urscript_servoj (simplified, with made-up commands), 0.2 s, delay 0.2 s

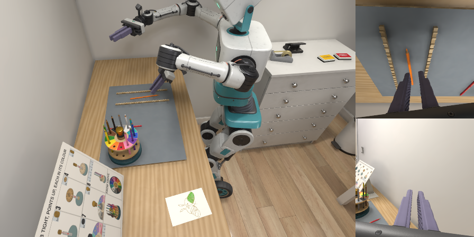R joints 102 38 -102 80 2 20 97, 671 -15 1181, 50 86 -10, 87 -50 1, 13. L joints 105 6 -115 110 65 -83 -47, 481 33 908, 57 18 -80, -39 92 -8, 19. Torso joints 348. Base. Camera 248 961 1640, 6 -70 -71, -99 -11 2
right: servoj([1.7783, 0.6619, -1.7856, 1.3912, 0.0296, 0.3421, 1.6850])
right: rq_move(230)
left: servoj([1.8400, 0.1124, -2.0042, 1.9143, 1.1275, -1.4418, -0.8241])
left: rq_move(218)
set_torso([0.348])
set_base([0.000, 0.000, 0.0000])

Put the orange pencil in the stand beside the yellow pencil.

left: servoj([1.8054, -0.0023, -2.0238, 1.8321, 1.1338, -1.4683, -0.8743])
set_base([0.000, 0.000, -0.0001])
